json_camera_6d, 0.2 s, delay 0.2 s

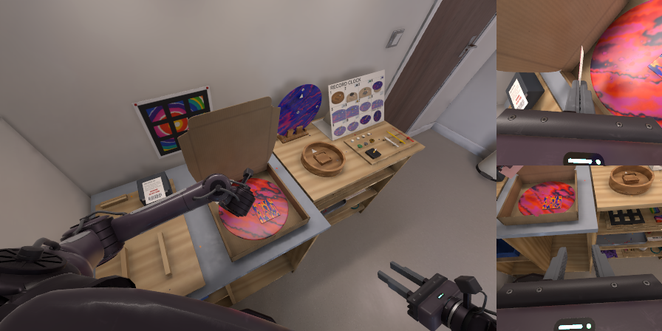R 368 277 524, -38 -17 91, 88 -35 30, 38. L -85 99 741, -30 1 95, 77 59 24, 0. Base. Head 17 49. Camera 1580, 0 -66 -75
{"right": {"position": [0.368, 0.277, 0.524], "rotation": [-0.270, -0.921, -0.282, 0.885, -0.353, 0.304], "gripper": 0.038}, "left": {"position": [-0.085, 0.099, 0.741], "rotation": [0.562, -0.804, 0.192, 0.769, 0.594, 0.237], "gripper": 0.000}, "base": [0.000, 0.000, 0.000], "head": [0.301, 0.851]}

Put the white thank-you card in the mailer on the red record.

{"right": {"position": [0.369, 0.277, 0.525], "rotation": [-0.270, -0.921, -0.282, 0.885, -0.353, 0.304], "gripper": 0.038}, "left": {"position": [-0.061, 0.105, 0.783], "rotation": [0.921, -0.338, 0.193, 0.324, 0.941, 0.100], "gripper": 0.000}, "base": [0.000, 0.000, 0.000], "head": [0.302, 0.851]}
